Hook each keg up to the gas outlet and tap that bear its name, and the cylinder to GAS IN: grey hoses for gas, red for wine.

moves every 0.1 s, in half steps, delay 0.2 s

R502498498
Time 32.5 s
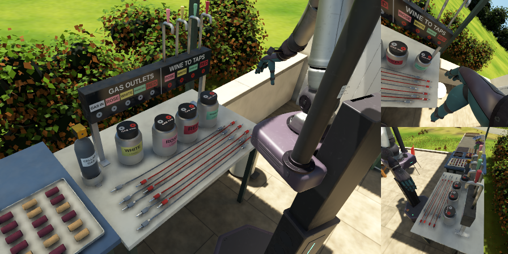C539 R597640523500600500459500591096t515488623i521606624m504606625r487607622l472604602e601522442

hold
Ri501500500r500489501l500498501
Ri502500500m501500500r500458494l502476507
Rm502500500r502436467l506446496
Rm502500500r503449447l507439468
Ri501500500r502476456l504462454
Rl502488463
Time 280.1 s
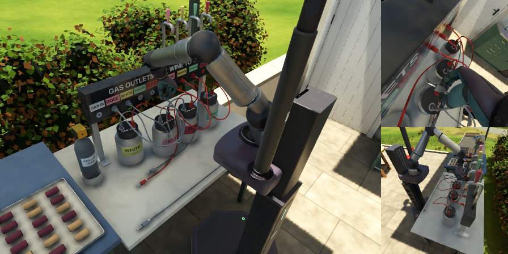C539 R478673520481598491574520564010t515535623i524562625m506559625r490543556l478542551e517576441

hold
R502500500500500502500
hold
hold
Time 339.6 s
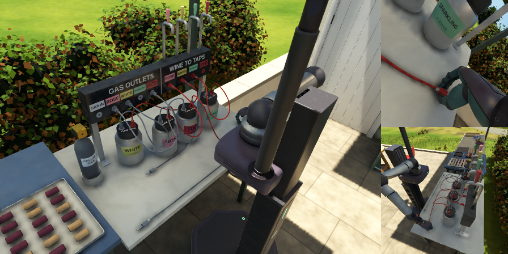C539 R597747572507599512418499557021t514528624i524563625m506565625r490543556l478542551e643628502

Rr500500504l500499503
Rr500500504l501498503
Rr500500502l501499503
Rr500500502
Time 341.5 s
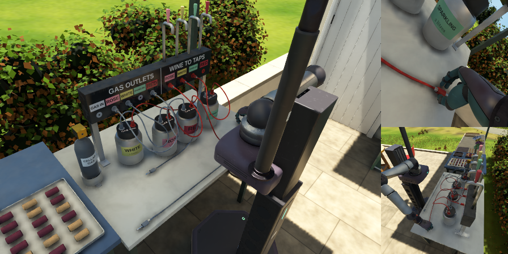C539 R597745572507599512418499557019t516531623i523565625m506566624r490540565l479539559e643626502

R504424498498530500500t499492503i501504501m500503501r500500502l500500502
R506428498498540500500t500504499i500498499m500496499r500500499l500501499
R508438498498546502500t499494502i501503501m500500501r500500501l500500501
R510446498498548502500m500501501
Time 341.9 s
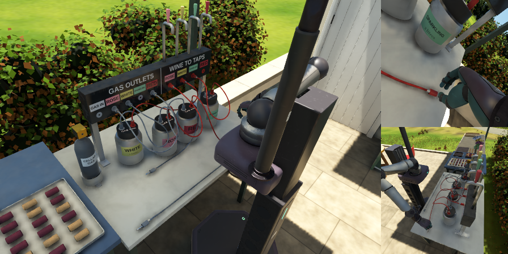C539 R598732572509599510425500566014t516534623i523562625m506564624r490540565l479539559e640611500

R512456498500550502500
R512464498500550502500
R512468496500550502500
R510472496498550500500
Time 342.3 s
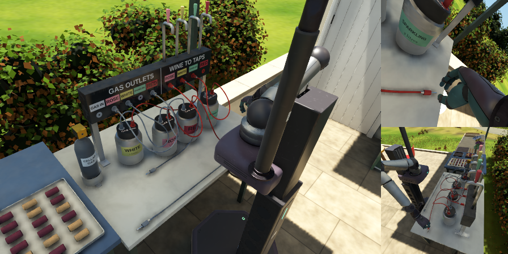C539 R599724572509599507443500582020t515530625i524564626m506564625r490540566l479539559e636603499

R510476498498550500500
R510480498498550502500e462466510
R512484498500550502500e468474510
R512486496500550502500e468478510
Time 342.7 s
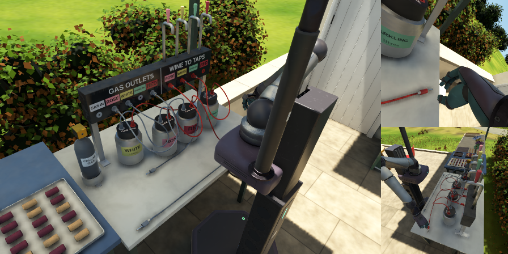C539 R601720572510599504469500595020t515529625i524565626m506565625r490540566l479539559e630596499

R510490496500548500500
R510490496500548500500
R510492498500550502500
R510494498500550502500
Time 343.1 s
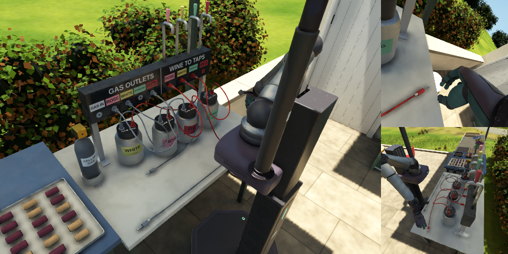C539 R603717572509600500500500600020t515529625i524565626m506565625r490540566l479539559e624591502

R508496496500550502500e470496518
R508498496500550500500
R506500496500550502500
R506502496500548502500
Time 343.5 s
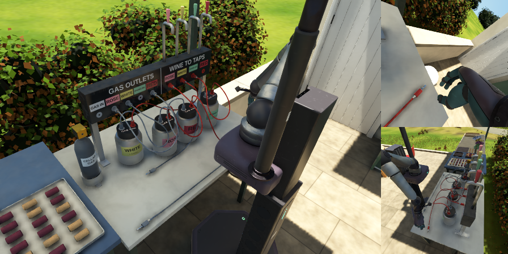C539 R605717571507600498525500597020t515529625i524565626m506565625r490540566l479539559e619590504

R506504496502548502500
R506506496502550500500e484514522
R504506496502550500500
R502508498500550502500
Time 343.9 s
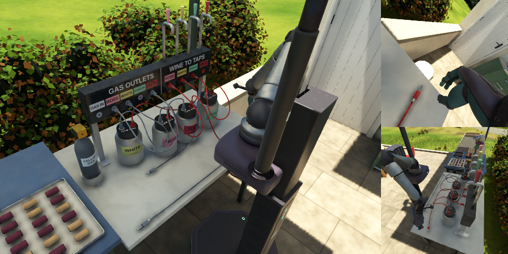C539 R606717571505600497551500586020t515529625i524565626m506565625r490540566l479539559e615590507

R502508496500550502500
R502510496502550502500
R502510496502550500500
R502512496502548500500
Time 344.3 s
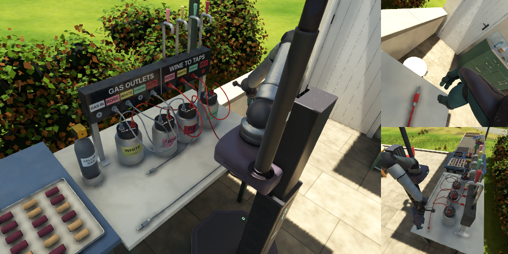C539 R607718571503600496574500568020t515529625i524565626m506565625r490540566l479539559e613593511

R500512496502548500500
R500514496502550500500e494532522
R498516496502550500500
R498516496502550500500
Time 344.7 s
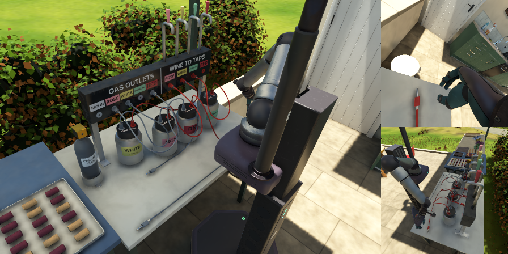C539 R607720571502600497590500544020t515529625i524565626m506565625r490540566l479539559e610597514

R496516496502548500500
R496516496502548500500
R494518496502550500500
R494520496504550500500
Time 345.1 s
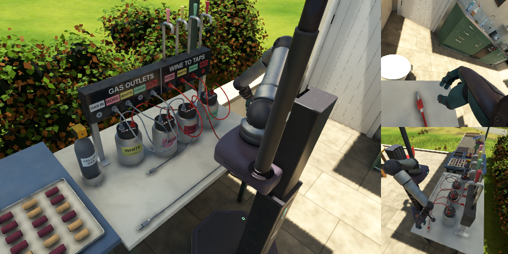C539 R607724570501600498599500514020t515529625i524565626m506565625r490540566l479539559e609604519

R492522496504550500500
R490522496504550500500
R488522496504550500500
R486524496502548500500
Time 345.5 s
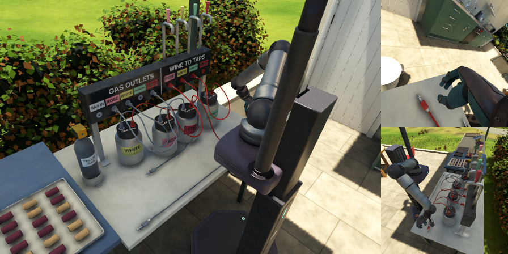C539 R606727570500600499599500489020t515529625i524565626m506565625r490540566l479539559e607608522

R480528496504546498500
R474534498504542498500
R460546498506530498500
R452552498506516498500
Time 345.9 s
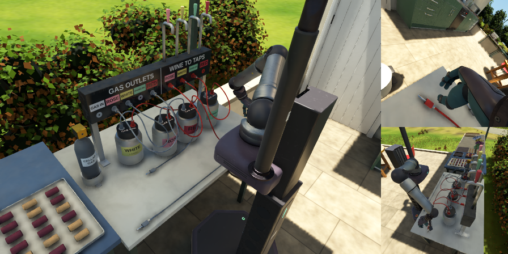C539 R603731570500600501592500462020t515529625i524565626m506565625r490540566l479539559e605615525

R460540498
hold
R492506496
hold
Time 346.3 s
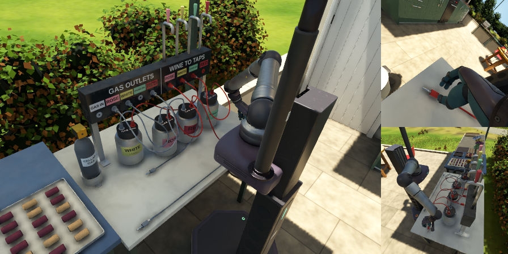C539 R597739570502600504586500450020t515529625i524565626m506565625r490540566l479539559e601623528

hold
hold
R500510498502498500500
R502520498
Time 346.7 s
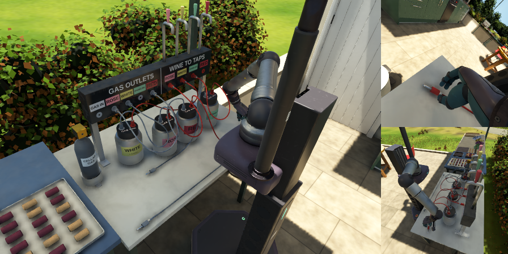C539 R596740570502600504586500450020t515529625i524565626m506565625r490540566l479539559e600624529

R502530496500496498500
R502532498
R500530498500498500500
R500524498
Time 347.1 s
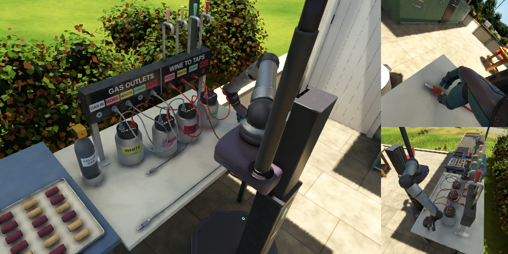C539 R596743570503600504587500451020t515529625i524565626m506565625r490540566l479539559e600626529

R500518496
R500510498
hold
hold
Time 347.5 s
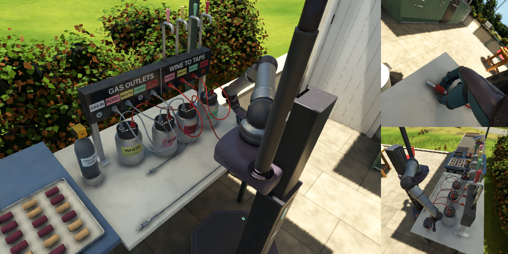C539 R596747570502600504587500451020t515529625i524565626m506565625r490540566l479539559e599629530

hold
Rt500507500i500494500m500496501
hold
Ri500493499m500495500
Rt501502499i499498499m500494499
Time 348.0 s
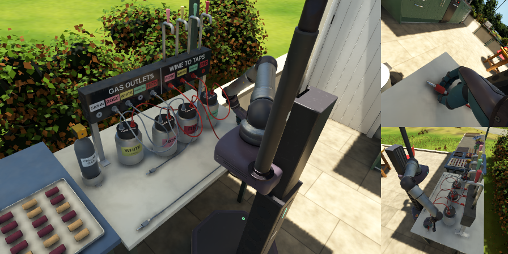C539 R596747570502600505587500451017t514531625i524562626m506563625r490540566l479539559e599630530

Rm500494500
Rt501505499i499497499m500499500
Rt501513497i499493499m500498499r500500499l500500499
Rt502521494i499490497m500496497r500500497l501500497
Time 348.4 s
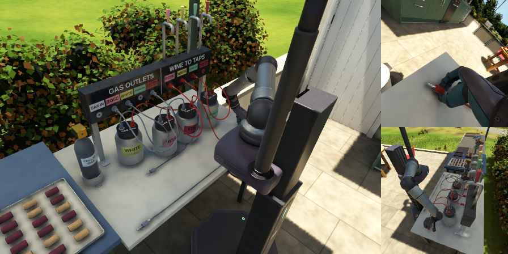C539 R596747570502600505587500451013t514532625i524561626m506558625r490540566l479539559e599630530

Rt502524491i498488496m499492496
Rr500500497
Ri497488496m499491496r500500497l501500498
Rl500500498
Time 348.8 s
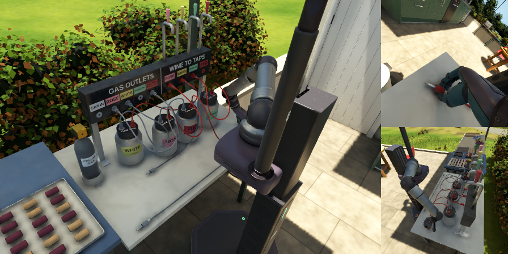C539 R596747570502600505587500451011t514534625i524561626m506559625r490540564l479539557e599630530

Rr500500497l500500498
Rr500500497l500500498
hold
Rr500501498l500501498
hold
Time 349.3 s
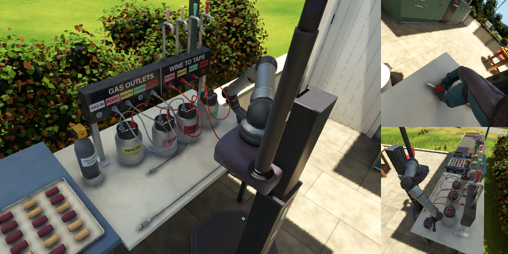C539 R596747570502600505587500451010t514534624i524561626m506559625r490540560l479539554e599630530

R500486496t504527489i498485495m500489495r500501498
R504460496500496500500t504529488i498484494m500488494r499501499l500501499
R510426498500490500500r499501499
R520398500500482500500l500501499
R530384500502474502500
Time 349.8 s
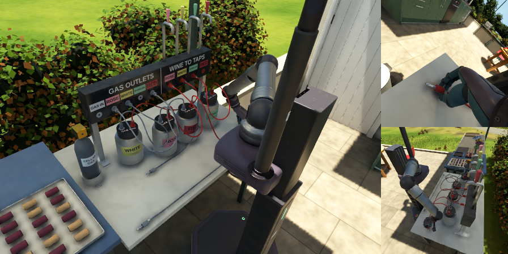C539 R596744570502600505588500452010t514535625i525560626m507559625r490541557l478541552e599628529

R540376502502466502500r500501499
R546378502502458504500
R548384504500456504500
R542392506500454504500e540410436
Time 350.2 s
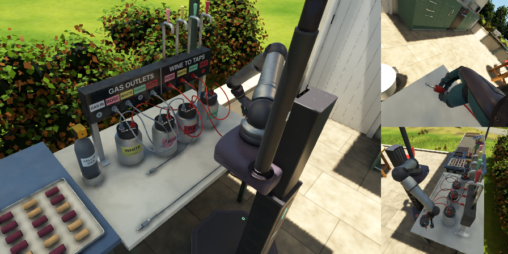C539 R601726571501600506594501466010t514535625i525560626m507559625r490542556l478542551e604612524

R532396508500454504500
R518398508500454504500
R504398510502452504500
R490398510502452504500
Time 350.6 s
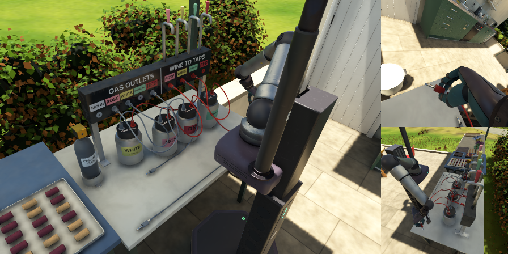C539 R607708572496600506600504492010t514535625i525560626m507559625r490542556l478542551e610596514

R476396510500454504500
R460396512500454504500
R446398514500454504500
R432400516500454504500
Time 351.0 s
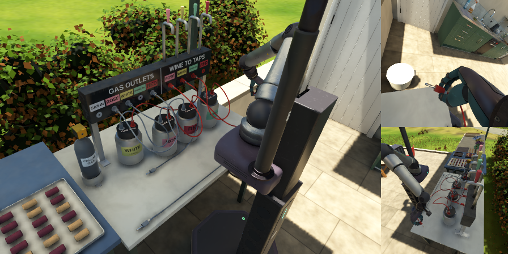C539 R606691574493600504598506519010t514535625i525560626m507559625r490542556l478542551e612584503

R420404516498454506500
R404412518498454506500
R394424518498456506500e488486488
R384438520498462506500
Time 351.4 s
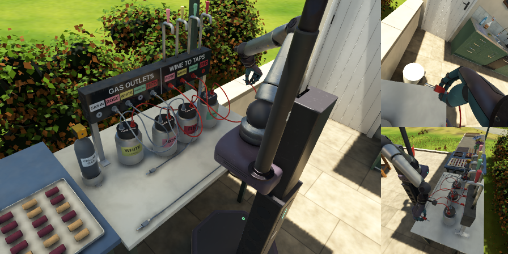C539 R592673578489599501588510547010t514534625i525560626m507559625r490542556l478542551e609574494

R376456520498468506500
R370476522498478504500
R368496526498488504500
R374516530498494504500
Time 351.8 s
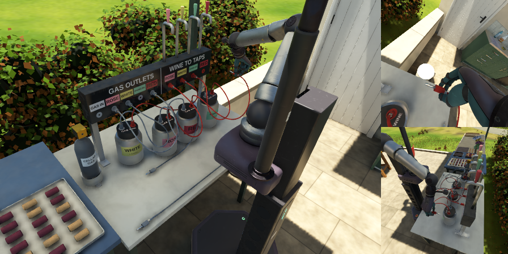C539 R572665581486599497577513563010t514535625i525560626m507559625r490542556l478542551e606574496

R382534534498498504500
R398544536498500504500
R418550536
R446544530500500502500
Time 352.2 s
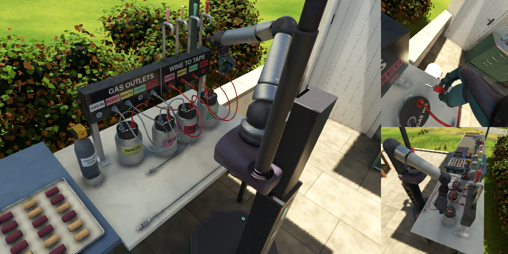C539 R554668586484599495575515564010t514535625i525560626m507559625r490542556l478542551e599579505

R470526516
hold
hold
R500500498
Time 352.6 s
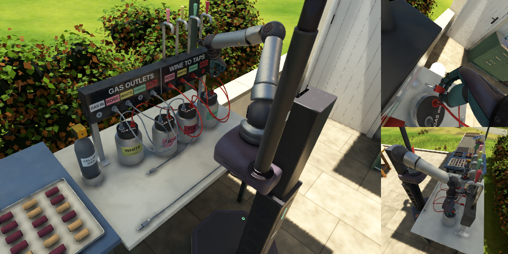C539 R545675591483598495575516564010t514535625i525560626m507559625r490542556l478542551e592587514

hold
hold
hold
hold
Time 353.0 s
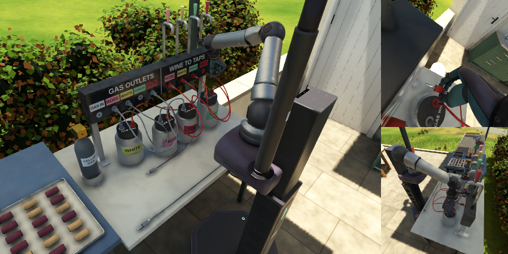C539 R545675591483598495575516564010t514535625i525560626m507559625r490542556l478542551e591587514

hold
hold
hold
R496498504500504500500
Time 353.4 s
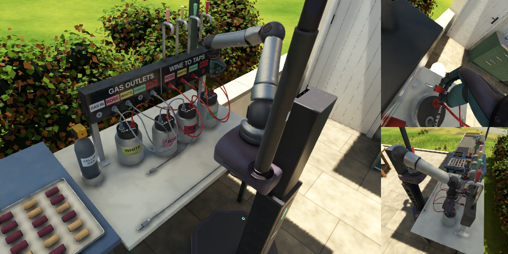C539 R545675591483598495575516564010t514535625i525560626m507559625r490542556l478542551e591587514

R490500508498510498500
R486500514498512498500
R482500514498514498500
R484498514
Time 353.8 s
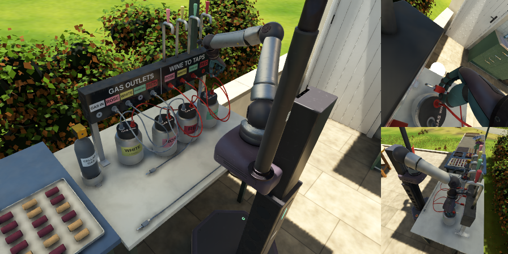C539 R543675593484599495578516561010t514535625i525560626m507559625r490542556l478542551e589589516

R486500512
R488498512
R488498512
R490498508
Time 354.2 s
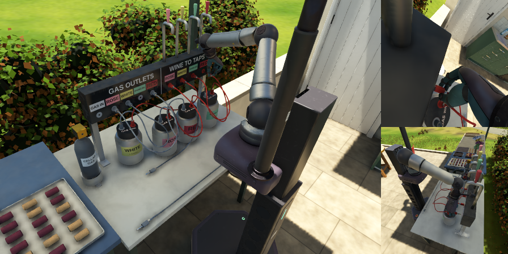C539 R541675595484599495580516558010t514535625i525560626m507559625r490542556l478542551e586591518

hold
hold
hold
hold
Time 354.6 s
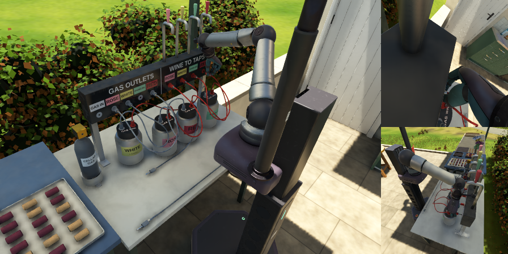C539 R540675596484599495580516558010t513535625i525560626m507559625r490542556l478542551e585592519

R500498500
R498496502
R494496504
R492496508
R488496510
R486496512500502500500
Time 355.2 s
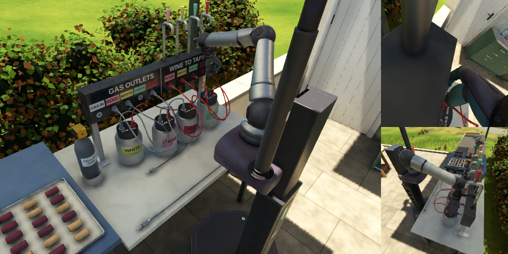C539 R539675597484599495580516558010t513534625i525560626m507559625r490542556l478542551e584593519

R480496514504502504500
R476496514506500506500
R472496516508500508500
R468494518508498510500
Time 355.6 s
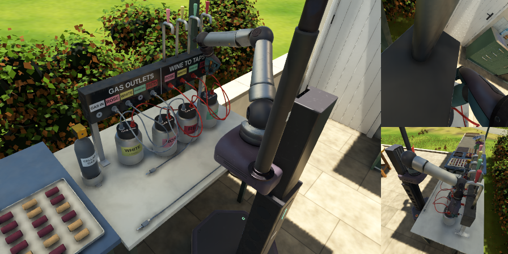C539 R538675599484599495581516557010t511535624i525559626m507559625r490542556l478542551e582594520

R466494520
R464494520
R464496520
hold
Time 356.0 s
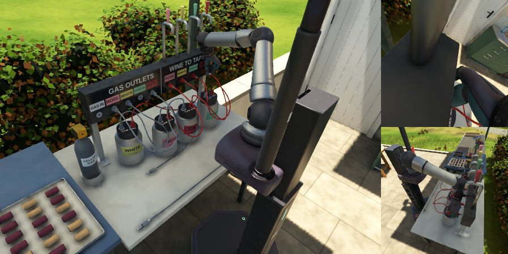C539 R538675600481598498581517556009t508536624i525559626m506561625r490542556l478542551e582595521

R466496518506496506500
hold
hold
hold
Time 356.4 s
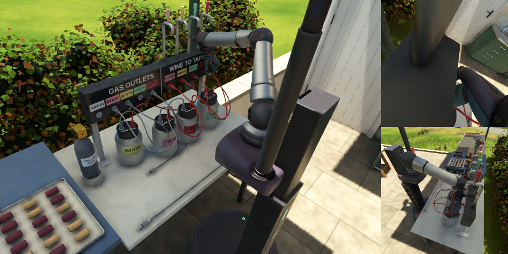C539 R537675600482598498582516555009t506536623i525559626m505562626r490542556l478542551e581595521

R478498506
R484494498
hold
hold
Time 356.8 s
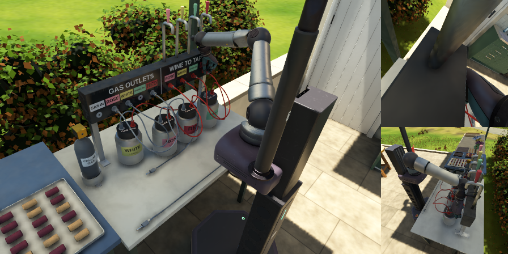C539 R534675602480598499581517557010t505537623i525560626m507563626r490542556l478542551e580596521

R486494498
hold
hold
R484496502
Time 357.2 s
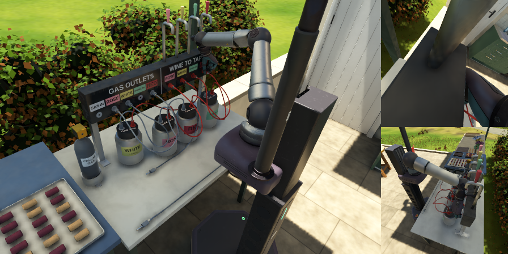C539 R534675602480598499581517557010t505537623i525560626m507563626r490542556l478542551e581596521

R482498506
hold
R484498504t511526489r500501500
hold
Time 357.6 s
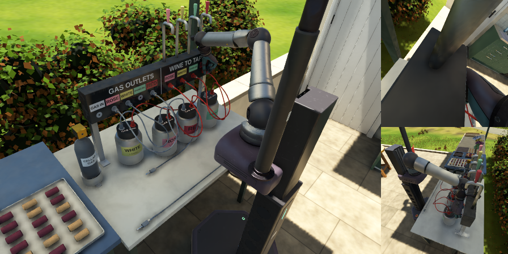C539 R533675602480598499581517557010t505537623i525560626m507563626r490542556l478542551e580596521

hold
R490496498
R492496496
R494496494
hold
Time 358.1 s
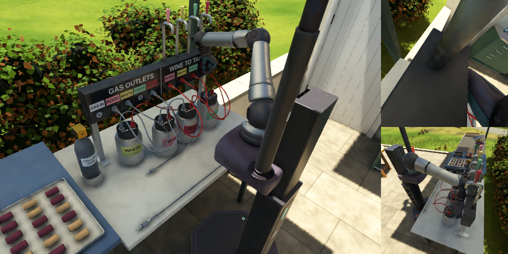C539 R533675603480598500581517557010t505537623i525560626m507563626r490543556l478542551e580596521

hold
hold
R500498496500500500500
hold
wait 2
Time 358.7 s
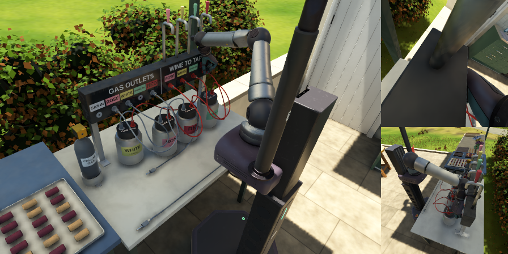C539 R533675602480598500581517557010t506537623i525560626m508563626r490543556l478542551e580596521

R500498496500500500500
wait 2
Rt509526490
Rt509525491i496485495
Rt504512497i498493498m499492497
Rt500499500i500501500m500501500
Rt500498500i500503500m500503500
Rt500496500i500504500m500504500
R502498498t503493500i499506499m500505499r500499502l500499501
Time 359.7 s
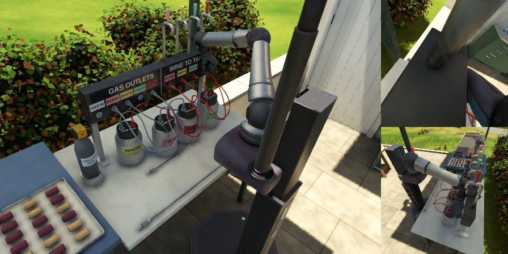C539 R533675602480598500581517556012t506535624i525561626m508563627r490543556l478542551e580596521

Rt506494500i499504499m499503499r500497504l500499503
Rt507496501i499502500m499499499r500497505l501497504
Rt506499501i499499500r500499506l501499505
Rr500500504
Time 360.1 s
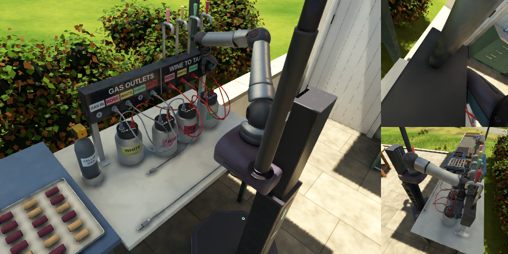C539 R533675602480598500581517556024t508529624i525567625m508569626r490542558l478541552e580596521

Rt502500500r500501503l500500503
Rr500500502
Rr500500502l500500502
hold
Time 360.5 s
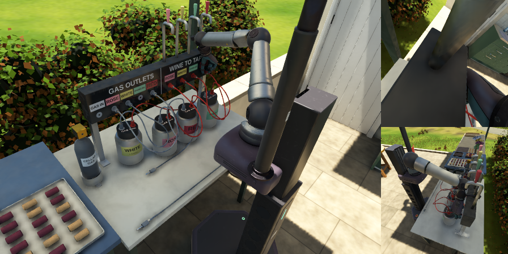C539 R534675602480598500581517556023t514528624i524566625m507566625r490541564l478539558e580596521

hold
R502498494498488496500
R506498490494478492500
R512498488492470490500
R516498488492470490500
R514498492494480492500
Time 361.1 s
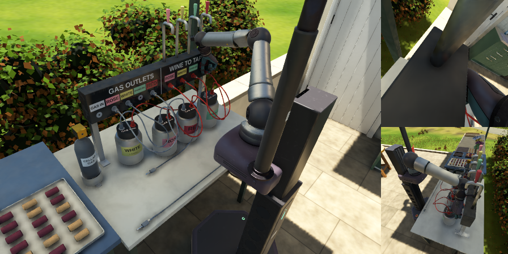C539 R534675602482598497578516560023t515528624i524566625m507566625r490541566l478539559e581595521

hold
hold
hold
R500500496500498500500
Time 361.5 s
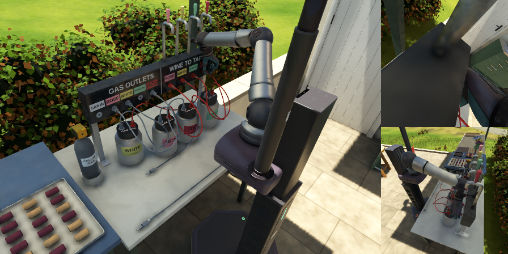C539 R536675600487599491570515569023t515528624i524566625m507566625r490541566l478539559e583595520

hold
hold
hold
Rt500505500i500495500m500495500
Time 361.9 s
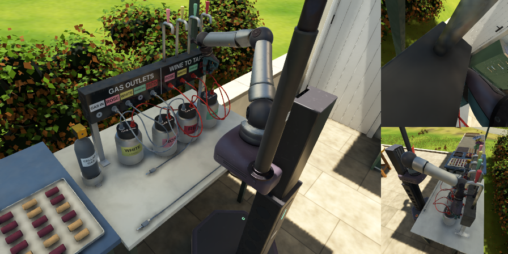C539 R536675600487599491570515570023t515528624i524566625m507566625r490541566l478539559e583595520

hold
Ri500495500m500495500
Ri500495500m500495500
Rt500499500i500499500m500495500
Rm500494500
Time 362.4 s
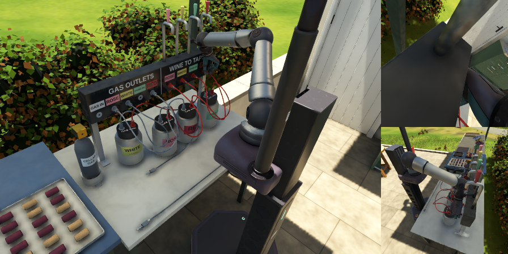C539 R536675600487599491570515570015t515531625i524562626m507561625r490541566l478539559e583595520

R500498498m500494500
Rt500502499i500497499m499499499
Rt501514497i499492498m499495497r500500499l501500499
Rt503525491i498487496m499490494r500500497l501500497
Rt504532487i497484494m499486492
